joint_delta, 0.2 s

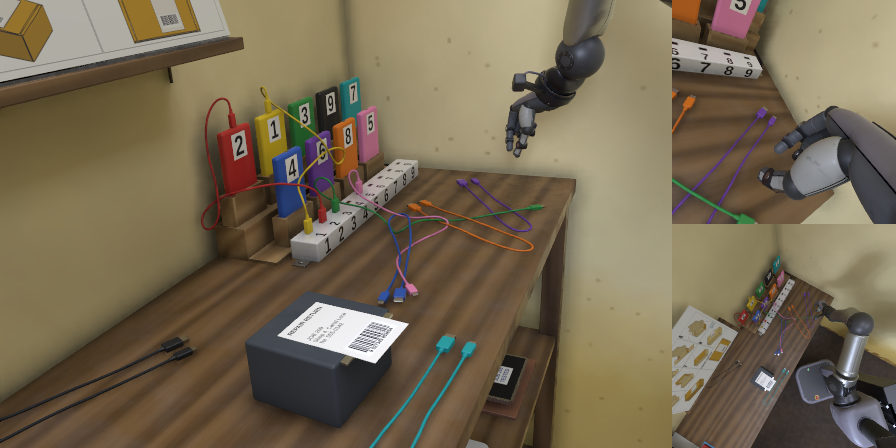R joints 28 134 58 112 -36 26 32, -19 -598 110, 23 -8 -97, -20 -98 4, 10, tips 13 23 104, 13 55 105, 6 36 63, -8 34 56. Torso joints 827. Base. Camera 604 296 419, -28 -88 -38, -94 33 -8

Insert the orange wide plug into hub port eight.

R477490522489427481466499t500500500i500500500m500500500r500500500 B500500500
